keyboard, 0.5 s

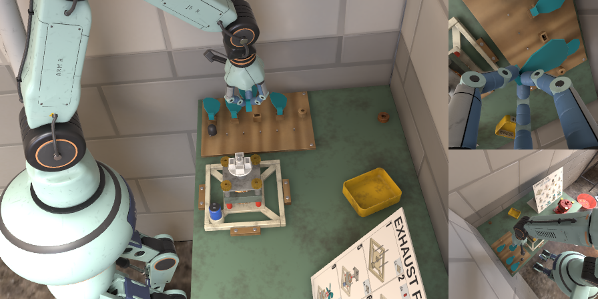R -33 872 884, 2 99 16, 87 -10 49, 5, tips 0 -15 146, 2 4 144, -11 6 145. Base. Camera 1035, -8 77 64, 99 10 0

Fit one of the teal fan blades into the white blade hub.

> a21 r42 s106 i1 x1 index 0 0 1
